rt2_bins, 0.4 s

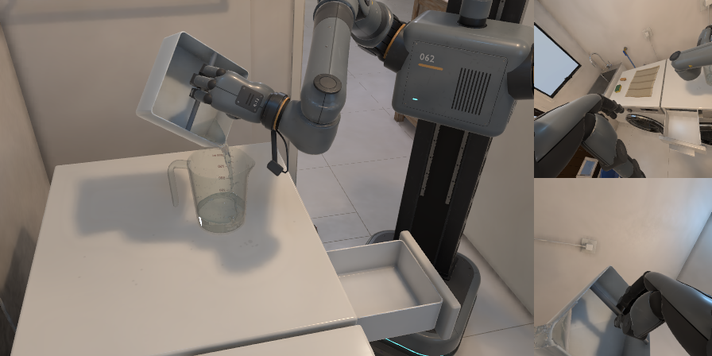R 670 -324 389, -32 -93 -18, 69 -36 63, 3, tips 15 34 123, 24 54 124, 6 54 125, -13 50 120. L 473 187 548, 0 0 -100, -100 0 0, 96, tips 17 13 122, 29 -106 123, 6 -107 125, -18 -107 121. Camera 1290 203 760, -70 -43 -57, -53 85 1

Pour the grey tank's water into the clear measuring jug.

0 132 141 124 94 135 126 255 128 128 128 128 128 128 128 127 128 128 128 128 128 128 128 128 128 128 0 128 128 128 128 128 128 128 128 128 128 128 128
